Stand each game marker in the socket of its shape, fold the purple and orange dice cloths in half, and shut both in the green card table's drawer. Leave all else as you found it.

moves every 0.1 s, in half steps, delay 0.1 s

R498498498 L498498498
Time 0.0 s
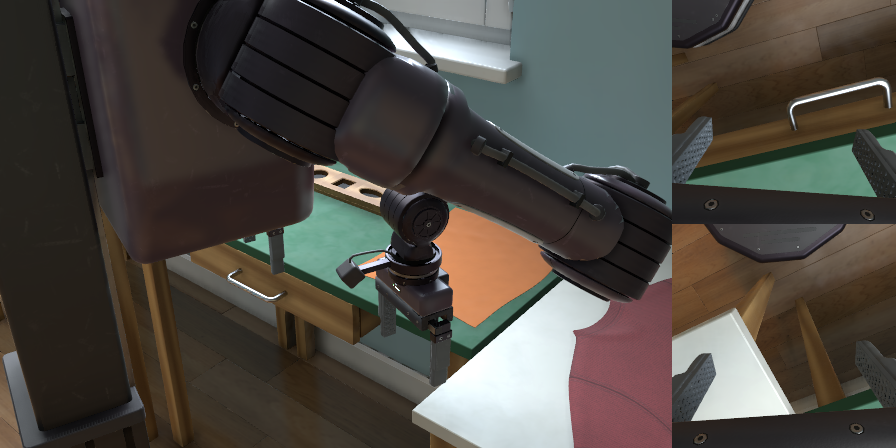C529 R519664452500600500453500588110e554585389 L462667525500600500452500588110e392573522

E492500
R500500498 E470499
E440499
E407498
E381498
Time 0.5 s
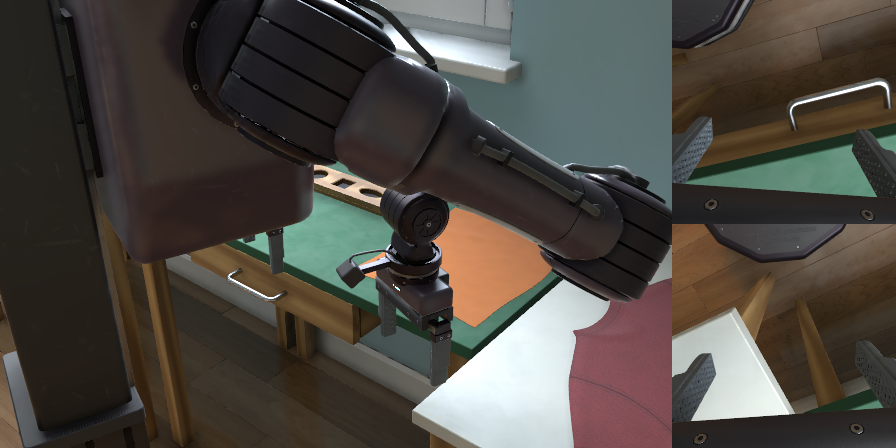C529 R519664452500600500453500588110e554585389 L462667525500600500452500588110e392573522

E362497
E355497
E359497
E375498
E400498
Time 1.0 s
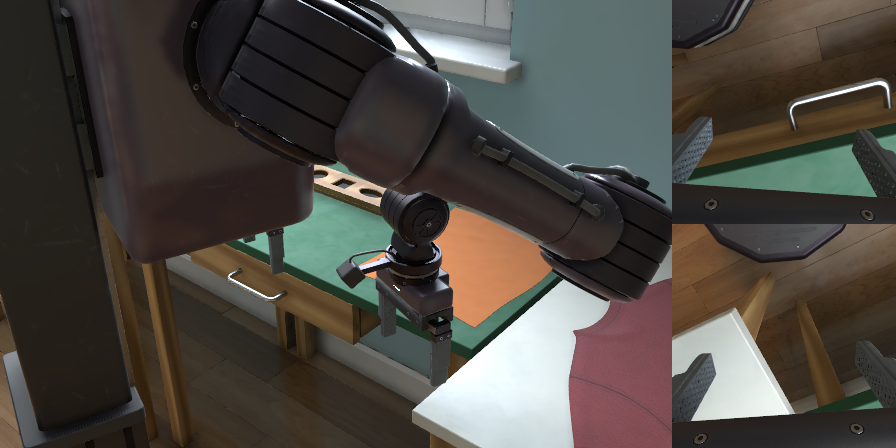C529 R519664452500600500453500588110e554585389 L462667525500600500452500588110e392573522

E433499
hold
hold
hold
hold
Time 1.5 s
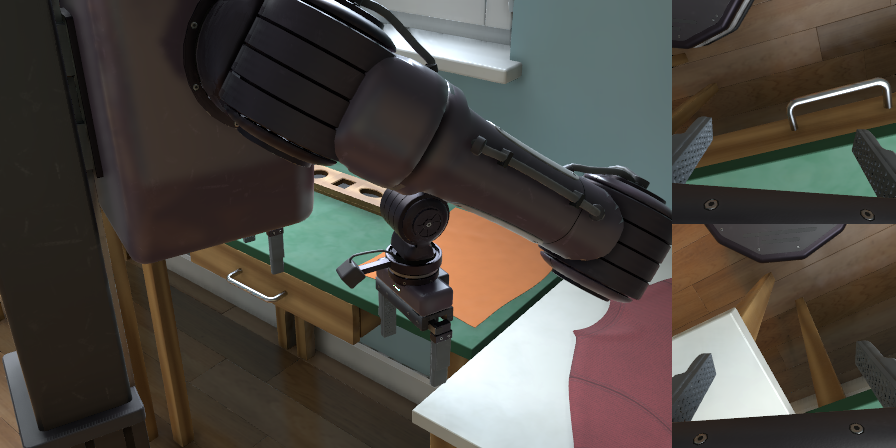C529 R519664452500600500453500588110e554585389 L462667525500600500452500588110e392573522

hold
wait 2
R501494498508500493500e496510486 L500486500510500503500
R504488502517500486500e492520473 L498474504519500508500e520484527
R504486502518500485500e490520472 L497470501521500512500e529482539
R504486502515500485500e490520476 L495472502519500511500e529488530
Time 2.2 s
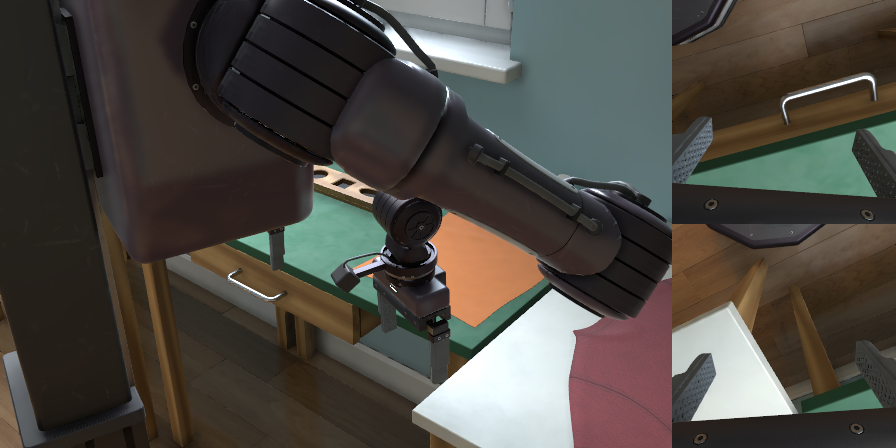C529 R520663452508599509452496588110e553588384 L462663525495599511453488587110e396570526

R504486502515500485500e488520475 L495474504519500508500e526502519
R504484502515500485500e488520475 L500476500519502508500e539502528
R502484501515500485500e488518480 L499474502519502508500e555480546
R502488501509500491500e492510489 L495480504512500507500e546466541
L495492502e527468526
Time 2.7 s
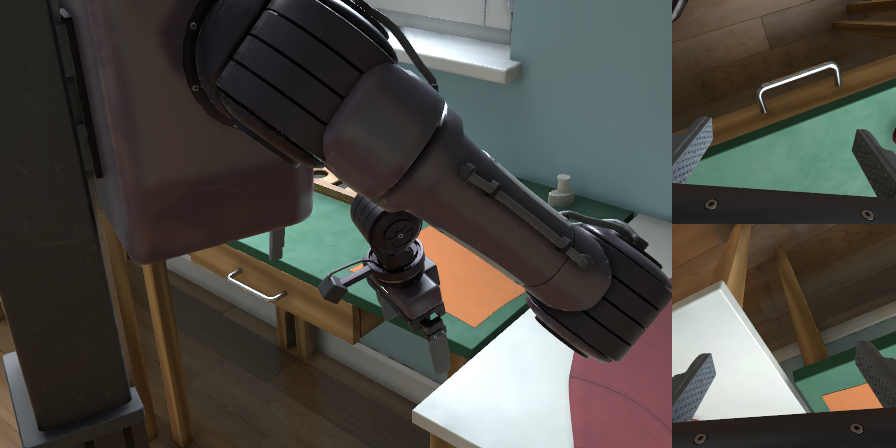C529 R521659453520596521452491587110e550592379 L462657527488596527455471584110e406566535

Le515474518
Le515478515
Le514482512
Le513484509
L499498497e511486508
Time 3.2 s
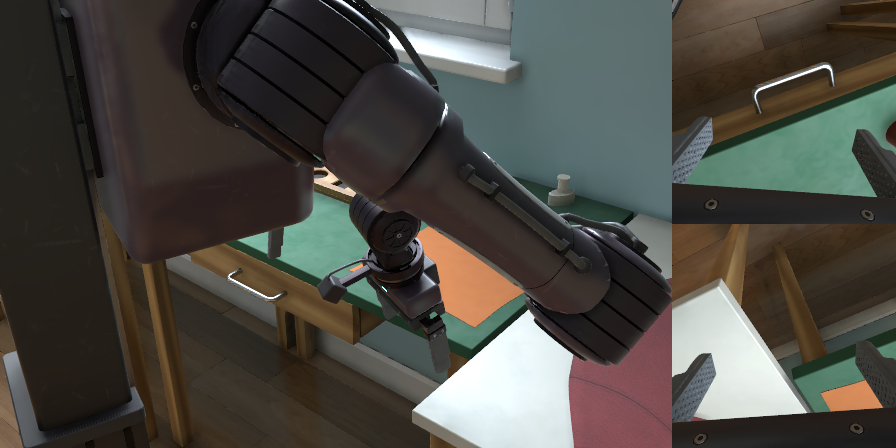C529 R521659453520596521451491587110e550592378 L461657527488596526455471584110e410559539

Le512488507
hold
Le511488506
hold
Le511490506
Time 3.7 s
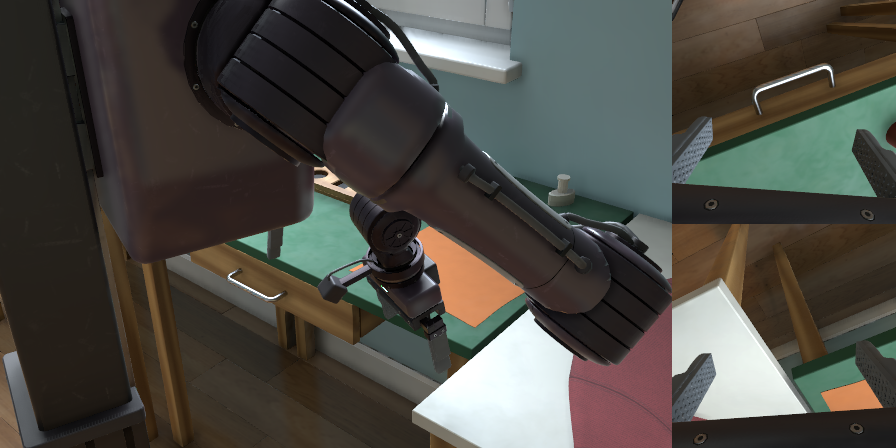C529 R521659453520596521451491587110e550592378 L461657527488596526455471584110e412556541

hold
Le509490505
hold
Le509492505
hold
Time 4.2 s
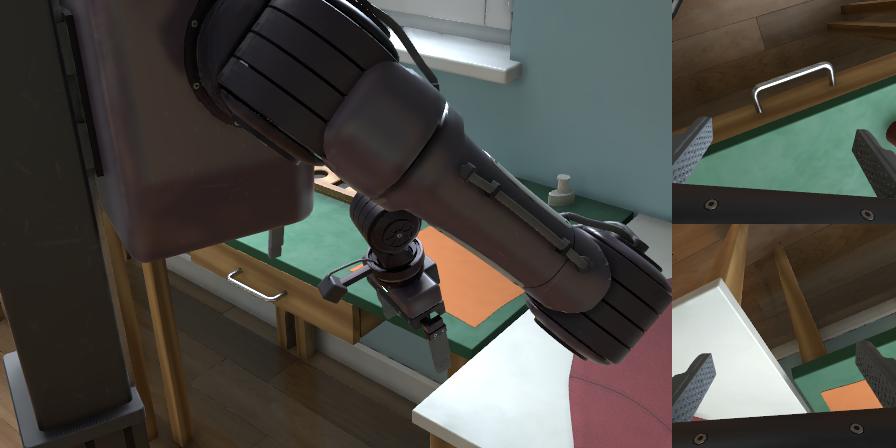C529 R521659453520596521452491587110e550592378 L461657527488596526455471584110e415554542

Le511490506
hold
Le511490506
hold
Le511490506
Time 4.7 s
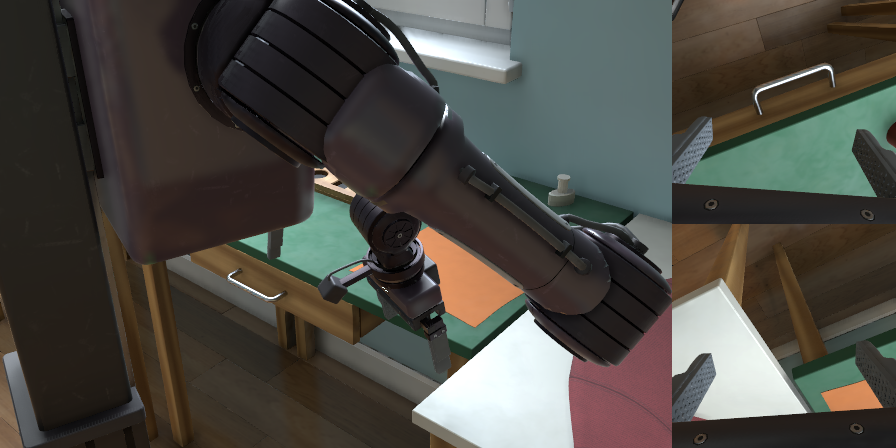C529 R521659453520596521451491587110e550593379 L462657527488596526455471584110e417551543

hold
Le512488507
L497498496500500500460e516486504
R502490501510500490500 L504482500511502504460e545494513
R504474505528500474500 L510458503527504508460e594504520
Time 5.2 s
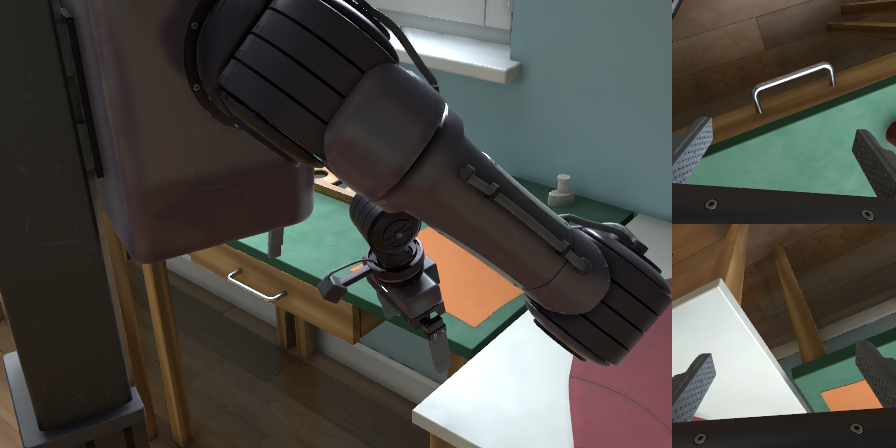C529 R521658454523594524451490587110e550592377 L462655527487595529456468584110e422548545

R506462506536500467500 L535446503530508498500e595502518
R507460504536502467500 L564452499519514481500e549492506
R505468503529502472500e557408538 L569468494509516475460e512492502
R503482499515500485500e535434519 L538484498503510486471
Re515470494 L507494499502502496500
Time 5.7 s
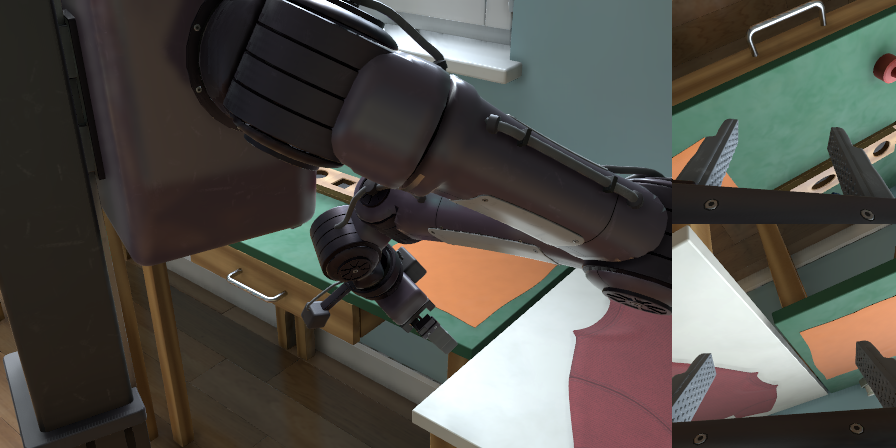C529 R523650455545576546448480583110e560577378 L474645527501590544459460582056e434547547

Re505492482 L499498497
Re503494481
Re501496485
Re501498489
Re501500489
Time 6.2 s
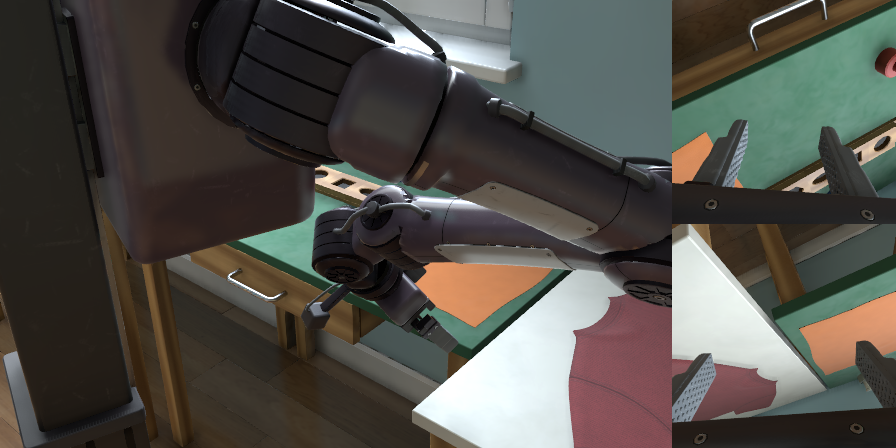C529 R523650455545576546448480583110e561576374 L474645527501589545459460582055e435548547

hold
R498498499e498502495
Re495508493
Re494512494
Re493514501
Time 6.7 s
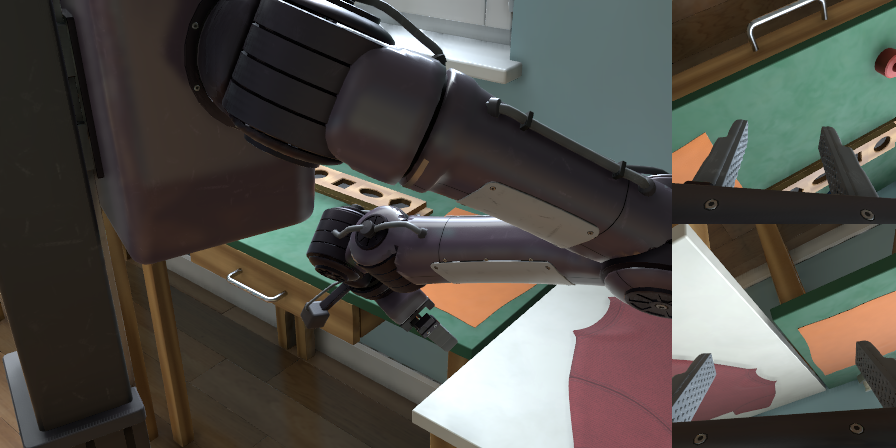C529 R522650455545577546448480583110e560578372 L474645527501589545459460582055e434548547

Re492514502
Re492516502
Re489520503
Re486524501
Re482528499
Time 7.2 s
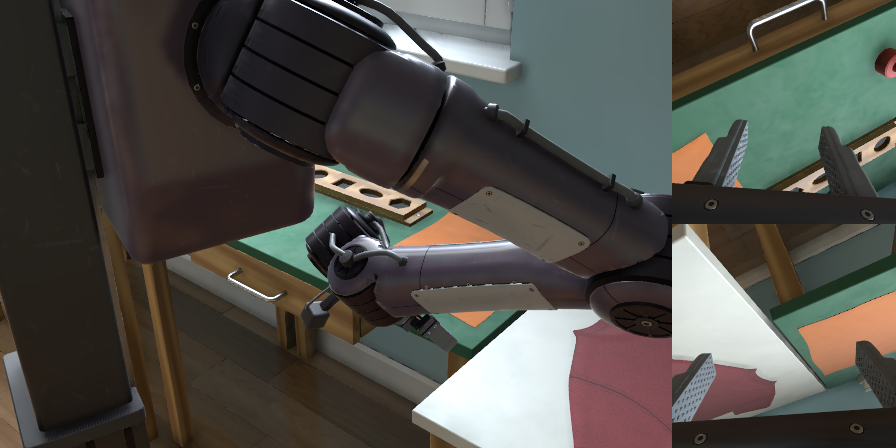C529 R522650455545576547448480583110e557583372 L474645527501589545459460582055e434548547

Re479530497
Re475532496
Re471536491
Re466542484
R501498498501500498460e463542480 L502498496
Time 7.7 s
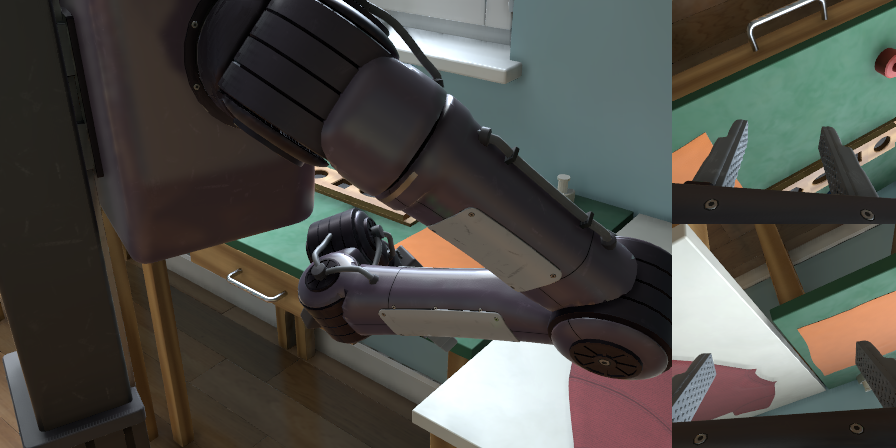C529 R522650455544577547448480583110e550593370 L474645527501589545459460582055e435548547

R509492496504500493460e487514502 L518492496499504493500
R517482498504498489460e529466550 L540486494501510485500
R523476499506496485460e564416596 L549482495502512480500
R527478497506496485464e564388612 L551482494500512479500
R543474492501496482500e544396579 L560478494502514476500
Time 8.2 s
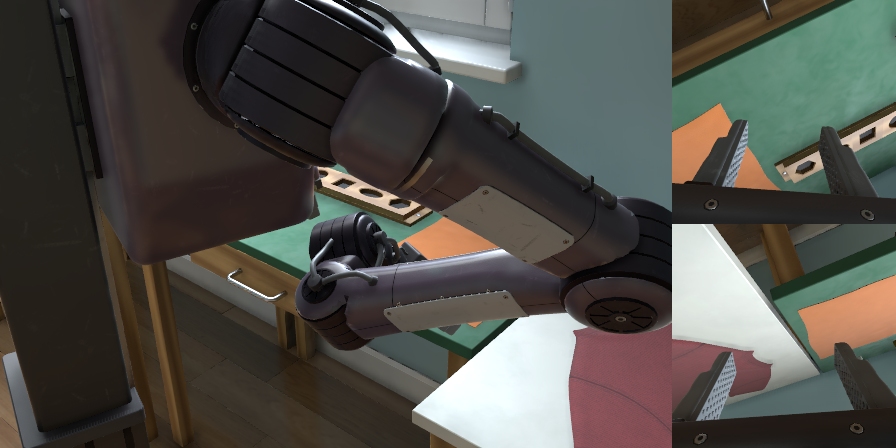C529 R528646455551569551444481580070e558580387 L484642526516588544461465585055e429547547

R565464485496494477500e528432511 L576472489503520470500
R576458482496494475500e526458464 L588466484500522466500
R575456479496492475500e521468445 L591462484501522464500
R571456482496492475500e517472443 L591460488503522465500e448510483
R574456486496492475500e512478429 L592460491503524465500e472508489
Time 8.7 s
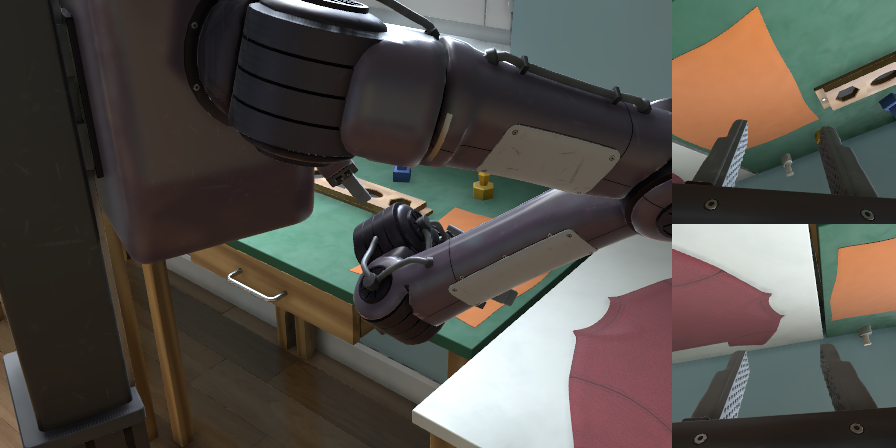C529 R548635451562558553436499577055e565565381 L508634523550577539469474591055e415547543

R580454487495492472500e510474403 L597460489501526464500
R572458489492490477500 L590462485502526471500
R546474491490488490500 L555480478499524493500
R523488492489488499500e482472395 L529494477498520508500
R514492492487488502500e473482403 L518496480499516515500
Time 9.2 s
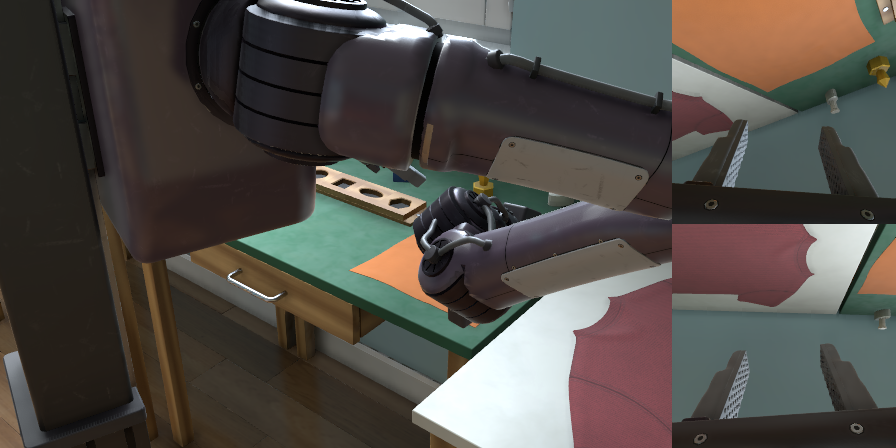C529 R564626449565553554430515569055e564557353 L527627520567569526486478596055e420547545

R510496494485488506500e471496416 L515500481498514517500
R505502491484488509500 L511502483498514517500
R501506489483488511500 L509502484499512518500
R501506489483488511500 L509500484499512518500
R501506489483488511500 L509502484499512518500
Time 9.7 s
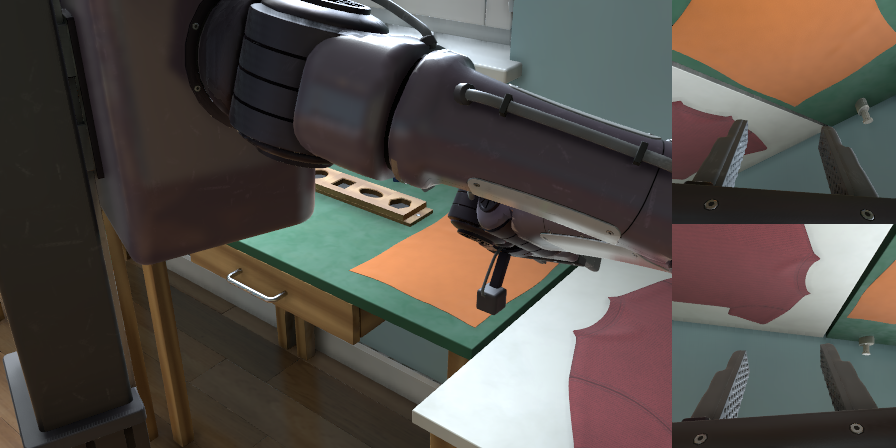C529 R567626448555565552421519559055e558558338 L530628515558580517502478598055e432545547

R503508490477486513500 L511504481500516525500
R504508489470480518500e520482534 L514504474498522533500
R508508486465478522500 L516502470498526538500
R509508484461476522500 L518502467499530540500
R505506482460474524500 L517502464498530545500
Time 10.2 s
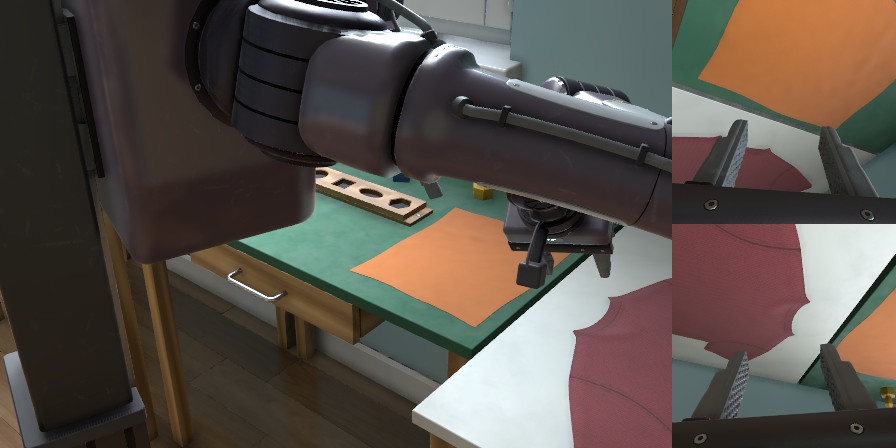C529 R569628445533586539409518538055e563554345 L535629508533594505530484594055e455541546

R505504482459474525500e525466564 L516500466498530545500e616472463
R505504482459472525500e524460572 L515498469497528539500e603472458
R507502483459472525500e520456580 L511498476497520530500e578472461
R504498484462476523500e516452579 L506498485499512518500e554476468
R502496488472482514500e508456564 L501498494501506507500
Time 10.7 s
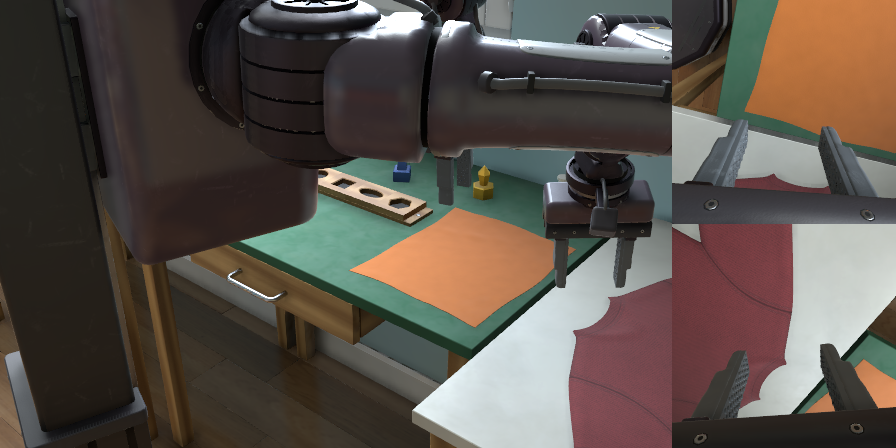C529 R571629440504600508400503509055e568543363 L539629501501600500552500585055e478533536

R500498491482488508500e504468543
hold
hold
R499500497
hold
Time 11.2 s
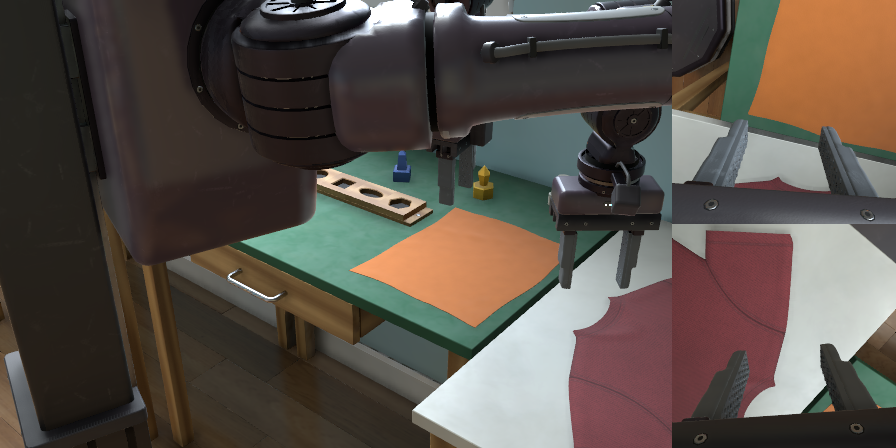C529 R571629439500600500400500504055e568538369 L539629501500600500553500585055e479533536

hold
hold
R496498500 L496498500
L496498500
hold
hold
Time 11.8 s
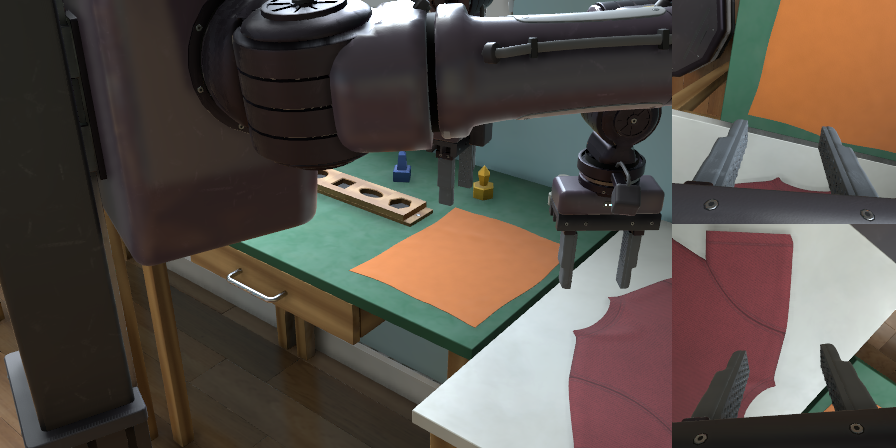C529 R571629439500600500400500504055e568538369 L538629501500600500553500585055e479533536

B501502501
B505508506
B511517514
B517528523
B521538530
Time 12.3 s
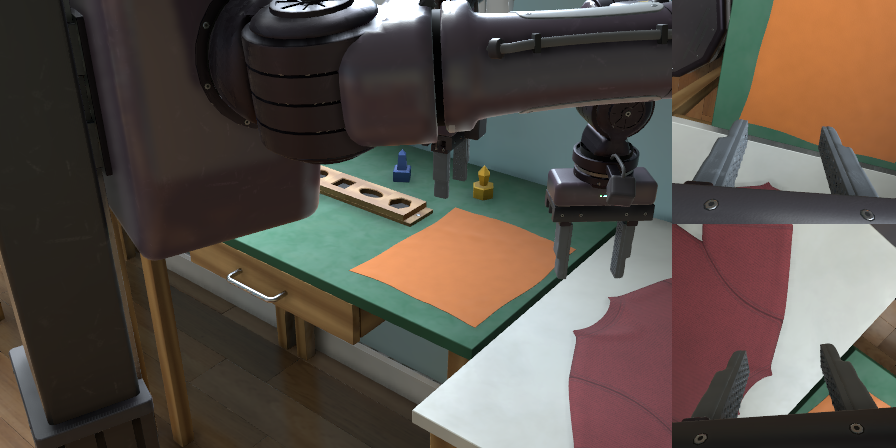C529 R570629455500600501400500499055e571538382 L535629515500600501548499587055e474533545

B525545536
B529550540
B531553542
B530554543
B529553543
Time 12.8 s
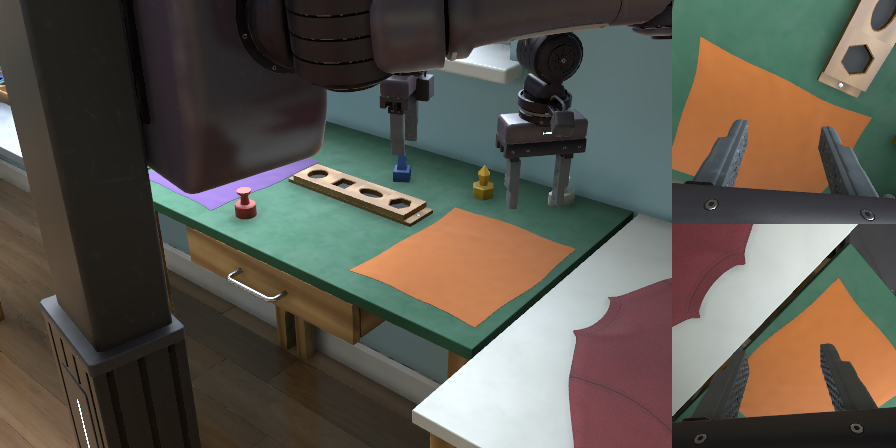C529 R563629502500600500401500484055e574538432 L519629557500600500536500593055e453533579

B528550541
B526545536
B522538530
B517530523
B512520516
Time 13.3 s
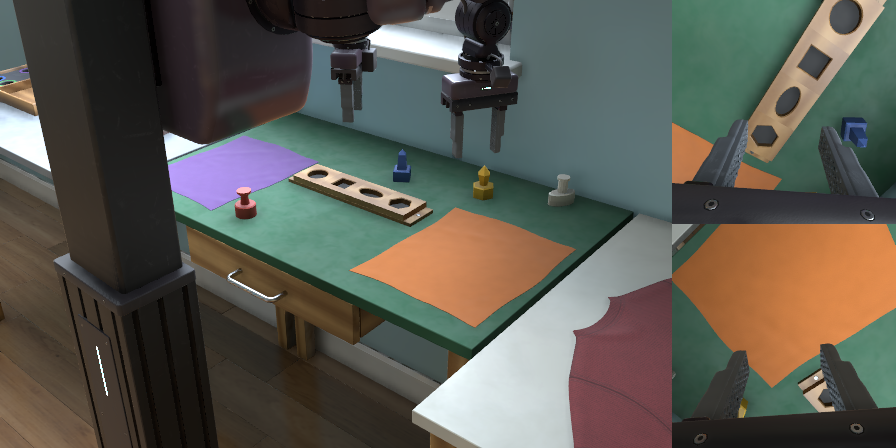C529 R549629544500600500404500472055e570538475 L499629592501600500523500597055e431533605

B506509508
hold
hold
hold
hold
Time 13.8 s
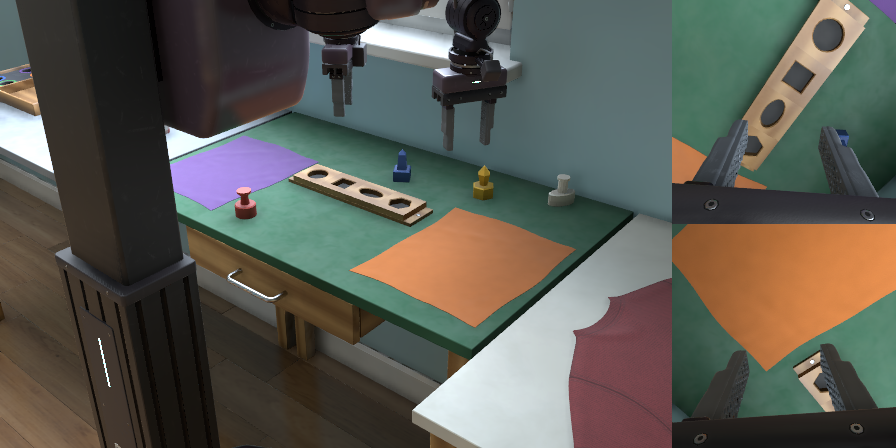C529 R549629546500600501404500471055e569538479 L497629593500600500522500598055e429533607

hold
hold
hold
hold
hold
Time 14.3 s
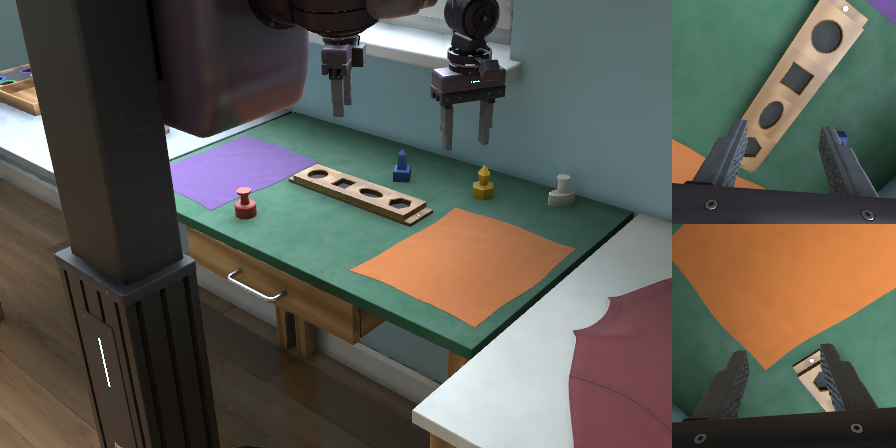C529 R548629547500600500404500470055e569538480 L497629594500600500522500598055e429533608

hold
R499506499e498508504 L499506499e504508499
R499518499e498522504 L499520499e504522499
R499534499e498538504 L499534499e504538499
R499546499e498548504 L499544499e503548500
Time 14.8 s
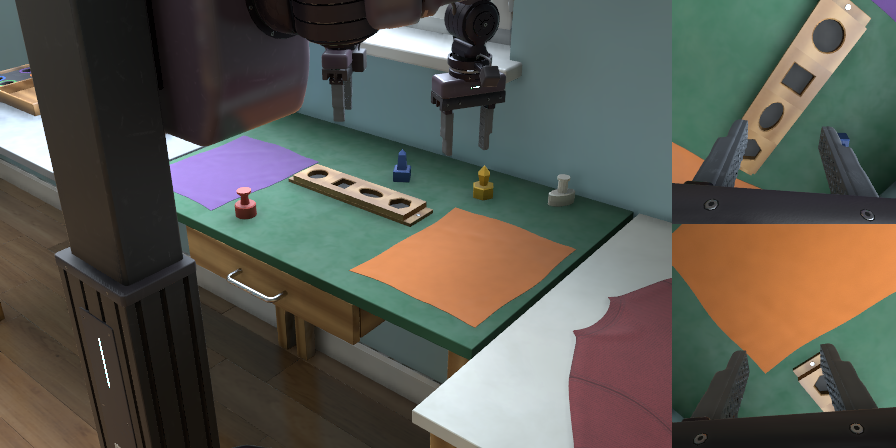C529 R548635547500600500404500470055e569543479 L497635594500600500522500598055e429538607

R499552499e500552506 L499552499e506552500
R499548499e498546507 L497548500e506546500
R499536499e498536504 L499536499e504538499
R499532499e498538504 L497534497e504538499
R499528499e500536503 L497530497e501534499
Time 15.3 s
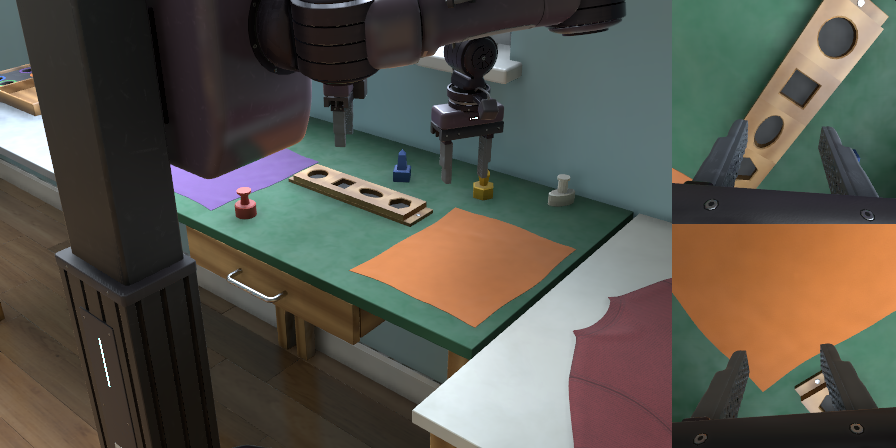C529 R548646547500600500404500470055e569555480 L497646594500600500522500598055e429550608

R499516499e500524503 L499516499e501524499
hold
hold
hold
hold
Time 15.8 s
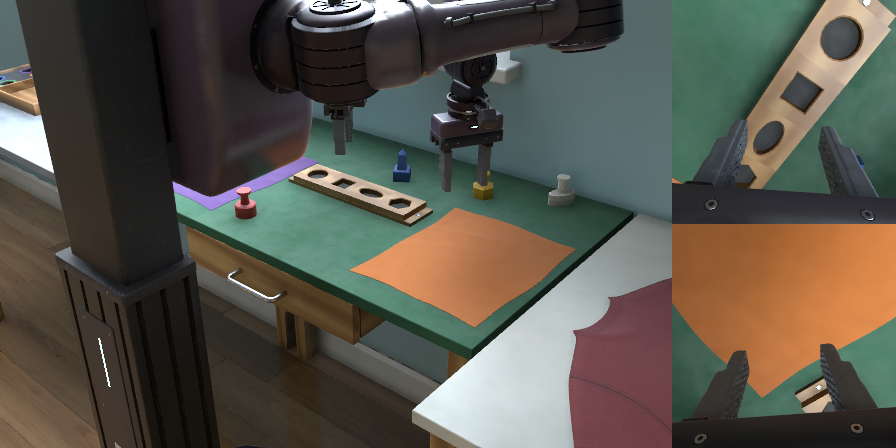C529 R548648547500600500404500470055e569558479 L497648594500600500522500598055e429553608

R508502506503506500500 L483502493
R520502514506514497500e500490500 L464502487
R534502523509522498500e500488500 L437506478
R546502531511530498500e500498500 L418508472
R553506533514534498500e500508500 L410510468
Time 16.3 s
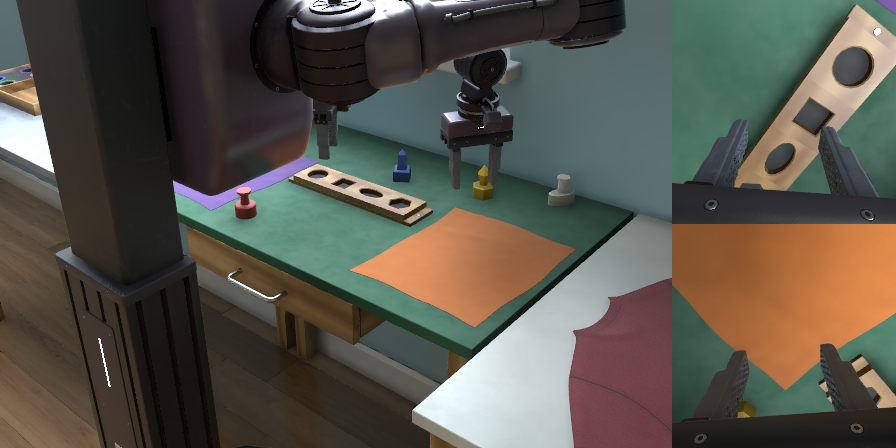C529 R556649552502600507401503487055e569556479 L484650590501600500522500598055e418553609

R553506535516534497500 L408510467
R553504535514532495500 L410508465
R555504534514532495500 L408510467
R552504531516534497500 L408510467
R552504531514532498500 L412508468500498503500e430510482
